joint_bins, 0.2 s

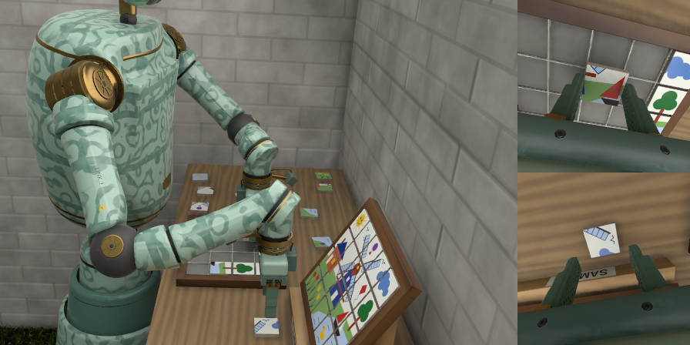R joints 33 37 -24 101 97 -138 -113, 460 -312 850, 0 -1 -100, -21 98 -1, 60. L joints 54 4 -71 94 94 -132 136, 382 -39 845, 0 0 -100, 18 -98 0, 47. Torso joints 330. Base. Camera 547 -1178 1504, -13 91 -40, 99 16 5

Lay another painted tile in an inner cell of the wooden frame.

128 128 128 128 128 128 128 139 124 110 116 124 122 128 145 98 128 128 128 128
